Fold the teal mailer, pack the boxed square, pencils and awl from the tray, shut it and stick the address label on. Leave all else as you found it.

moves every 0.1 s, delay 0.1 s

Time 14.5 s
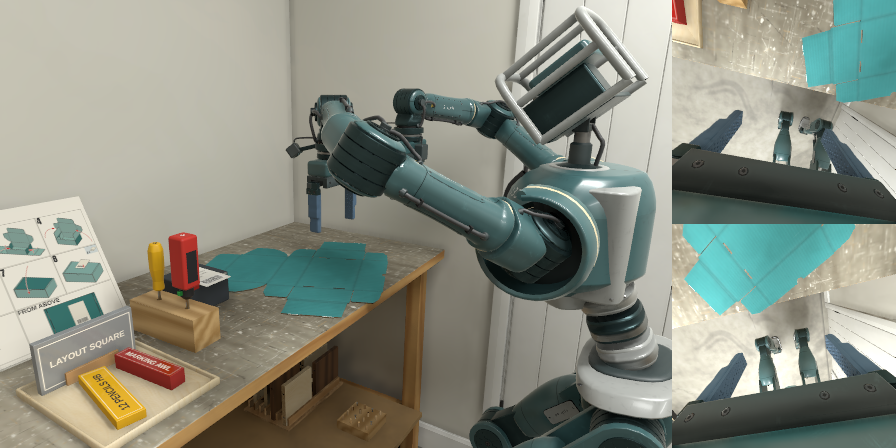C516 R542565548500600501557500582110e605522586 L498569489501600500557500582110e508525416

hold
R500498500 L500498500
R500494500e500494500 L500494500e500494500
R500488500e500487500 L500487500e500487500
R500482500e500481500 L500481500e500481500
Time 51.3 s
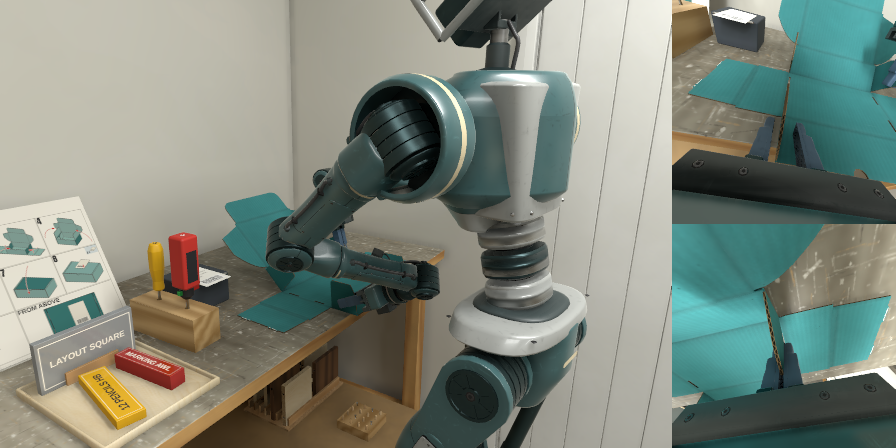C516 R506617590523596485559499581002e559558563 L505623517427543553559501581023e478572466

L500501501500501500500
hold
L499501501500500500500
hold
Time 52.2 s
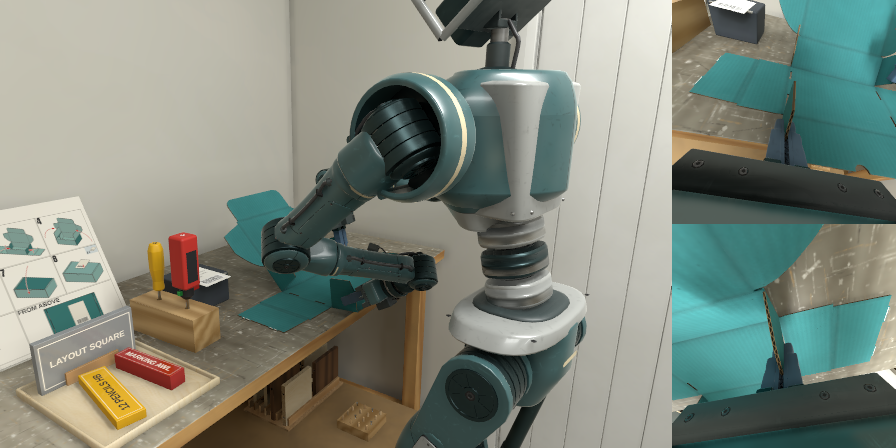C516 R506618590519597488559499581002e562560563 L505622517432555549559501581002e476571464

R501502499504501504500 L495495504488499483500e481486494
R501502498504502504500 L494495504488499483500
R501501498504502503500 L494495504488499483500
R500501497504502503500 L494496504488499484500
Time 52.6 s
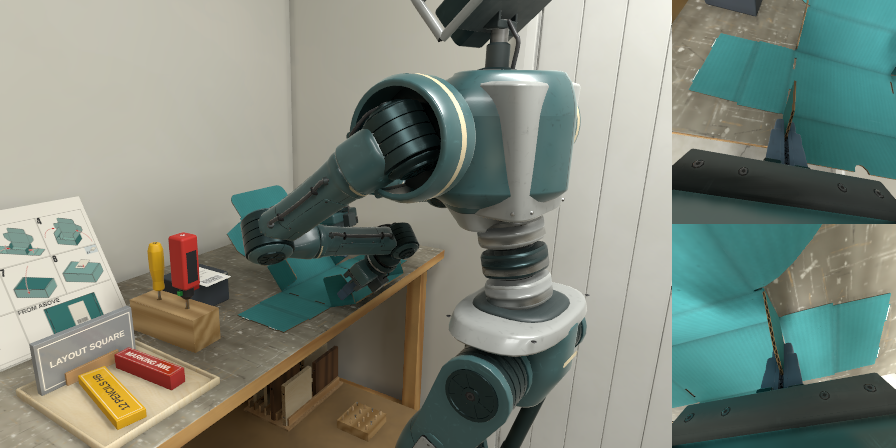C516 R507619589513599493561497579002e568564564 L503619519448576538559501581002e468565461

R500502497505502503500 L493496505487499484500
R500502497504502503500 L493497505487499484500
R500502498504502503500 L493497505488499484500e491489497
R500502498504502503500 L493498505488499484500e492490499
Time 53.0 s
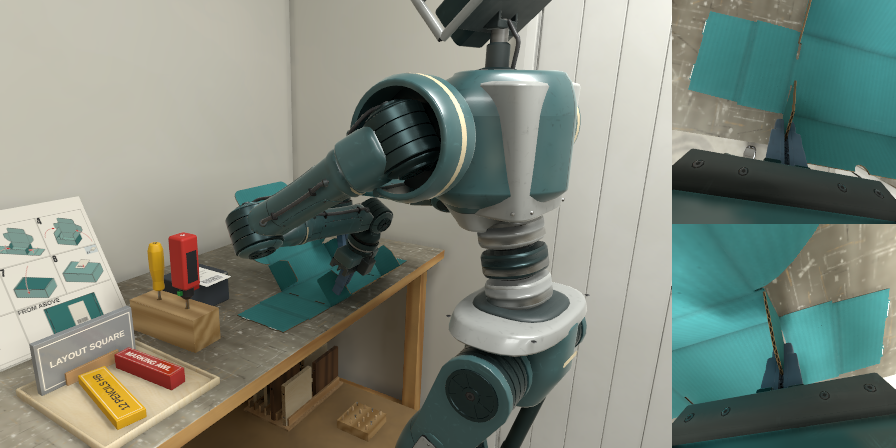C516 R507619588509600499564495577002e572567564 L500617520468592523560501580002e463562458

R501502498504502504500e511504502 L493499505488499484500e495492500
R501502498504502504500 L493499505488498485500
R500502498504502503500 L493500505488498485500
R500502498504502503500 L492501505488499485500
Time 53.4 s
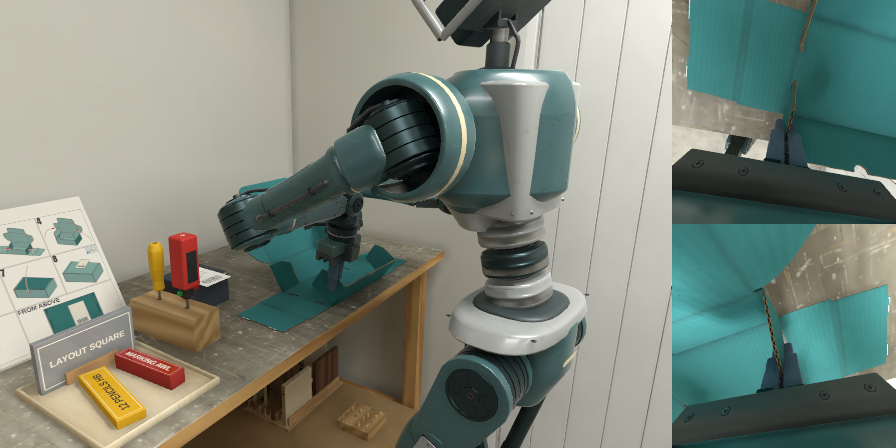C516 R507620588504600505567493574002e576569564 L498617522490599507559500581002e460558457

R500502498504502504500 L492501506487499485500
R500502498504502504500 L492502506487499485500
R500502498504502503500 L493503505488499485500
R500502498504502503500 L493503505488499485500
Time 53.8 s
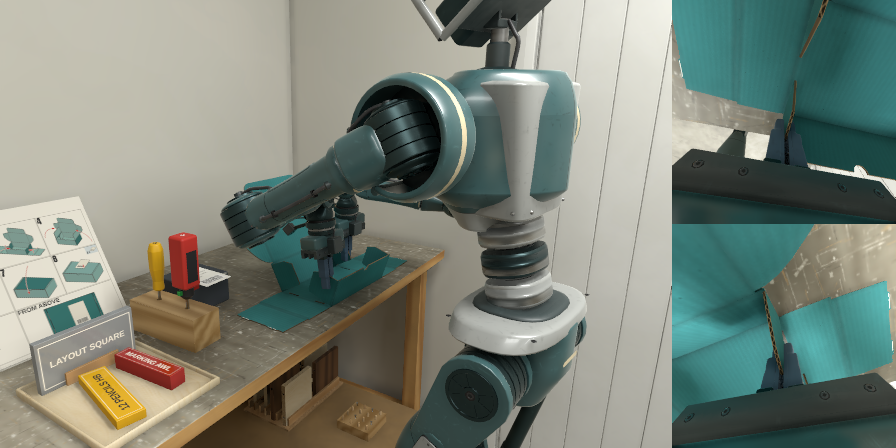C516 R507621587500599511570492571002e580571563 L495617525514598489559500581002e461557459

R500502498504502504500 L494504505488499485500
R500503498504503504500 L494504505489500487500
R499504497507504506500 L496503503493500492500
R499506497509506509500
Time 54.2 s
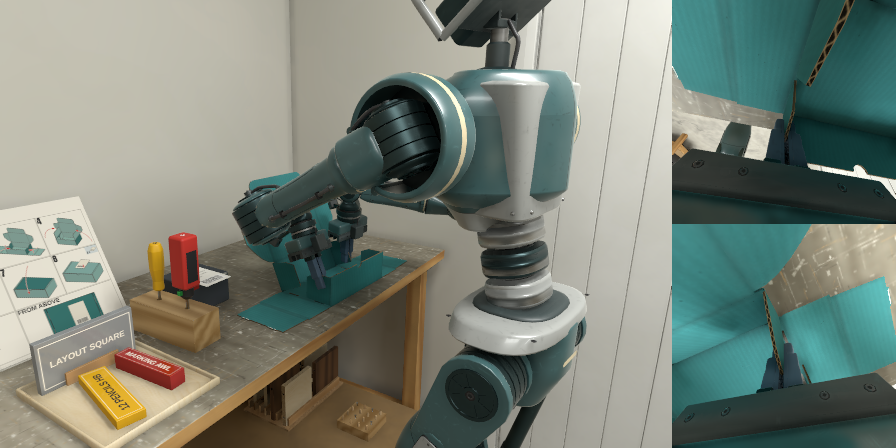C516 R507621586496598518573491568002e583573562 L492618526535590474559500581002e465558466

R500507496510506511500 L500501500
R501507497510505511500
R501507498509503512500
R501507498508501512500
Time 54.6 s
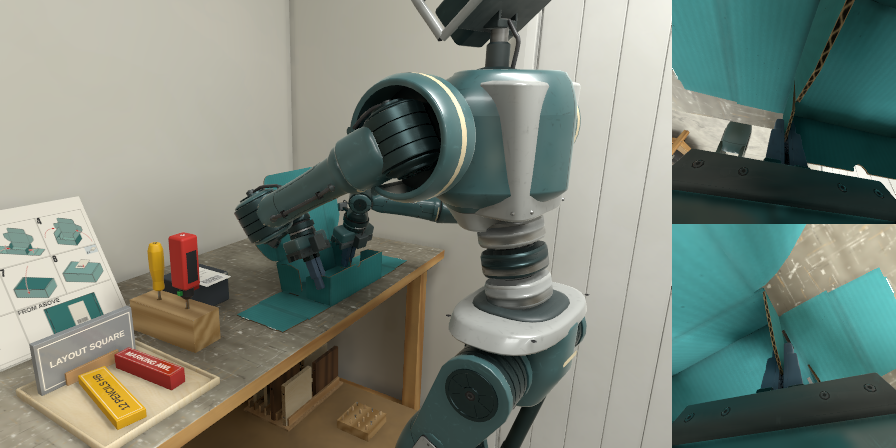C516 R507624585482593533579494561002e590578560 L492618526535590474559500581002e466558467

R501505499505500508500
hold
hold
R500503499500500500509
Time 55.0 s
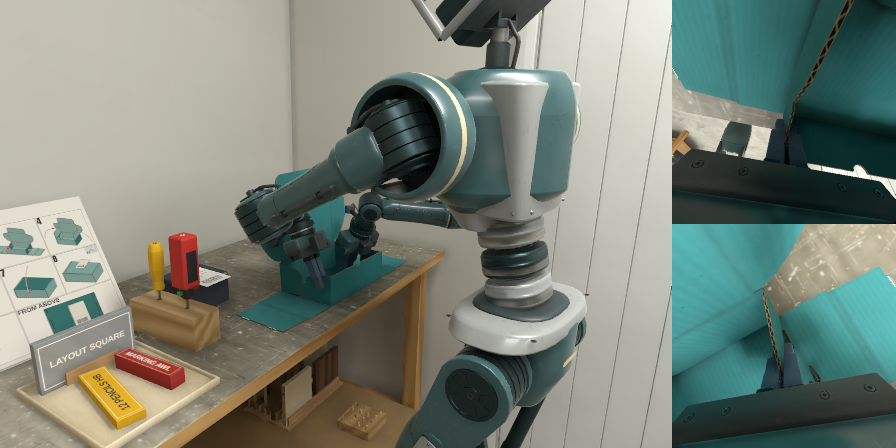C516 R508625585474588539580497560002e597580558 L492618526535590474559500581002e466558467

R500506499
R500508500
R500508500
R500507500
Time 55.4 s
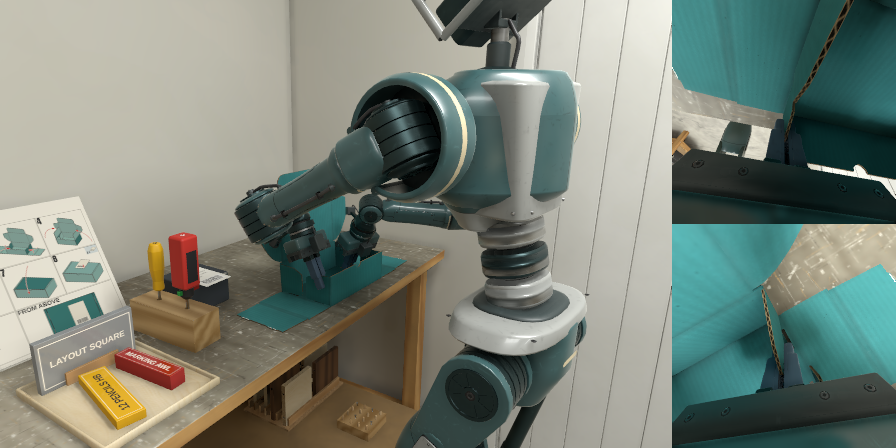C516 R508626584474588539580497560003e597581557 L492618526535590474559500581002e466558467

L500501500499500500500
hold
hold
R500506500500500501490 L500501500499500500534
hold
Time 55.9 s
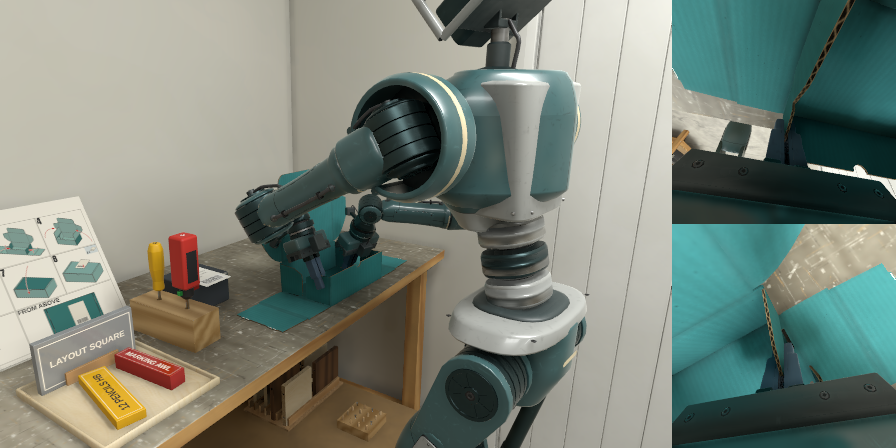C516 R508626584474588539580497560003e596581557 L492618526535590474559500581002e466558467

hold
hold
hold
hold
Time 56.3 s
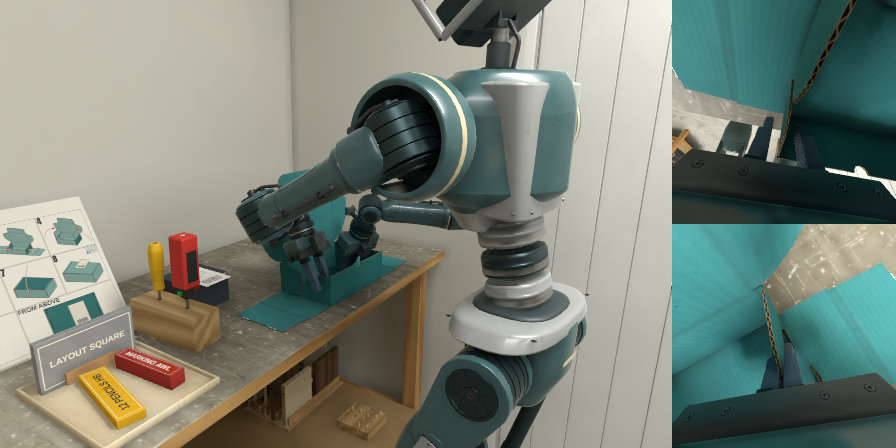C516 R508626584474588539580497560002e597581557 L492618526535590473559501581034e466558467

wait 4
L500499501
hold
L499488500500500501500
L498468499
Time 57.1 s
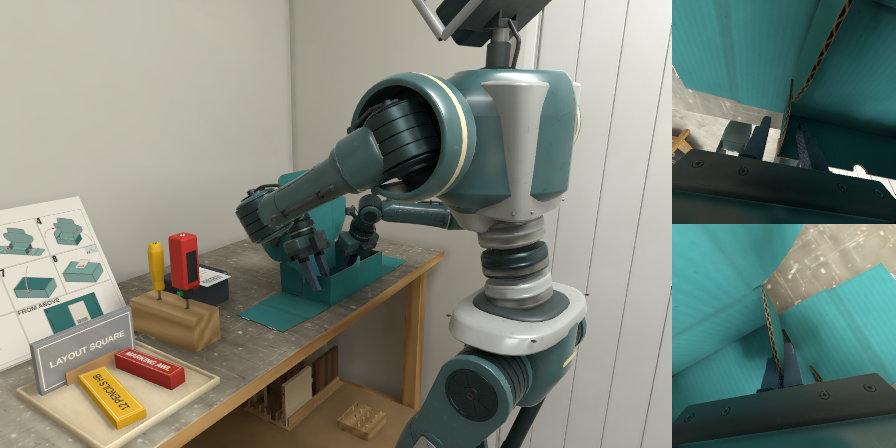C516 R508626584474588539580497560002e597581557 L492617526535590473559501581036e466558467

L488463494503500504500
L471476484508500509500e473485471
L458491475511500514500
L453497473512500516500
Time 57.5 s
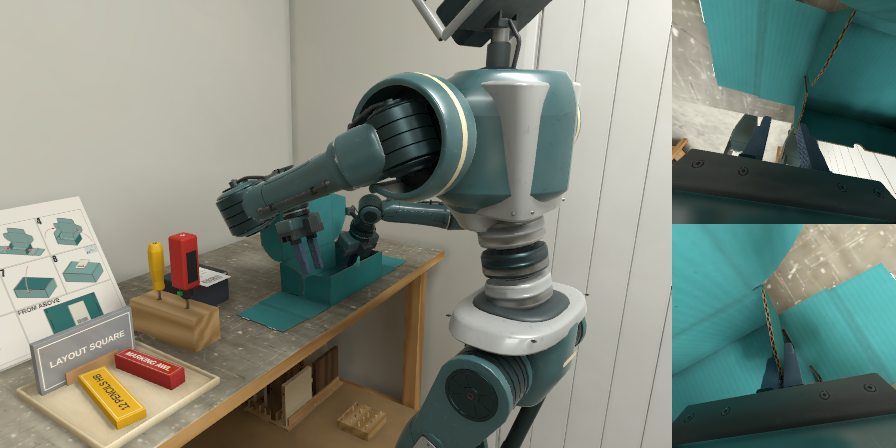C516 R508626584474588539580497560002e596581557 L484605522526595481559501581036e459553461

L454501473512500515500
L455505472511500514500
L459511470508500511500
L464519468504500507500
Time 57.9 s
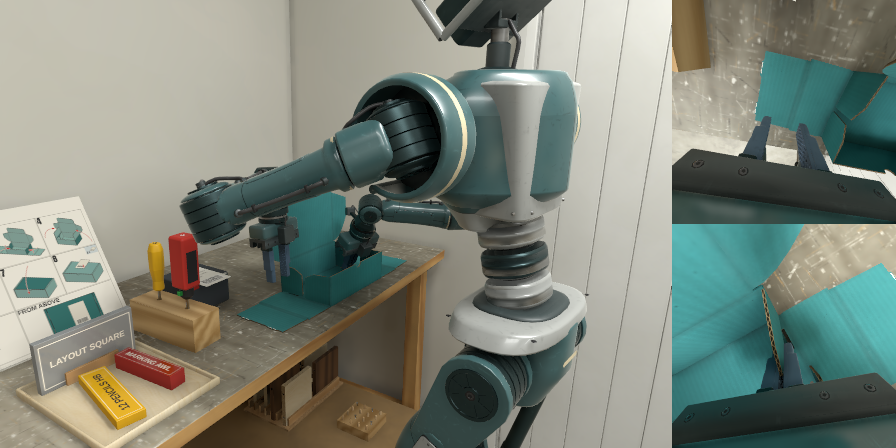C516 R508626584474588539580497560002e597581557 L465606510504600497559500581036e450549440

L469526467502500503500
L473531467e500501466
L480534474e501502477
L489537486
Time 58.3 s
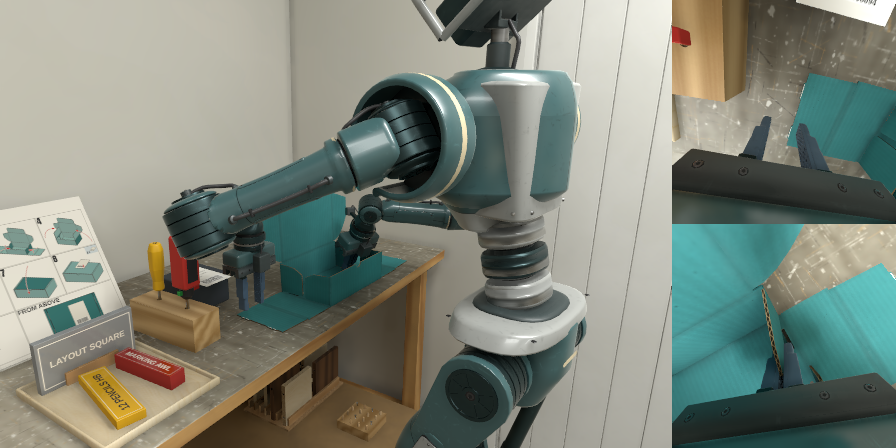C516 R508626584474588539580497560002e597581557 L453617495500600500559500581036e449549423

L496533496
L499524499
L500513500
L500506501
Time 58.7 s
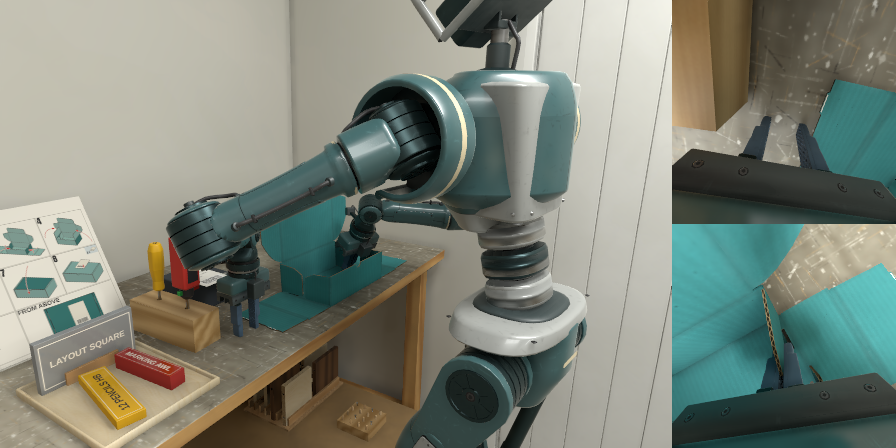C516 R508626584474588539580497560002e597581557 L451629493500600500559500581036e451553421

hold
hold
L501503504500501500500
L502501508
L504501511
